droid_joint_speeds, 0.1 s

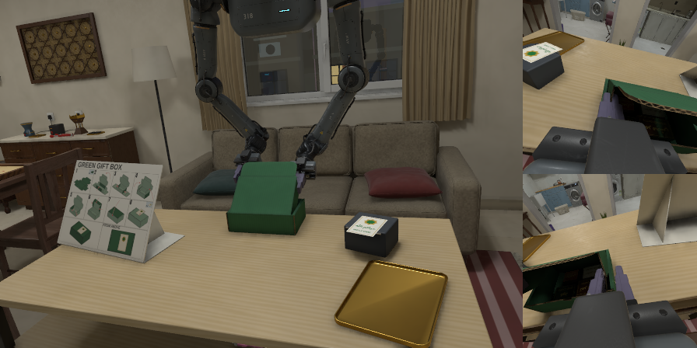R joints -4 14 -97 59 83 -18 50, 239 -115 139, 92 -3 -39, -4 -100 -3, 22. L joints 1 11 -98 51 77 -19 56, 286 108 119, 93 -1 -38, 0 -100 2, 2. Torso joints 747. Base. Camera 1464 399 545, -90 -32 -29, -30 95 -10

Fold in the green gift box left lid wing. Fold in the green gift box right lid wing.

[-0.08, 0.78, 0.39, 1.17, -0.53, 0.09, -0.75, 1.00, 0.00, 0.05, -0.01, 0.08, 0.02, -0.02, -0.04, 1.00, -0.008, 0.000, 0.000, 0.00]
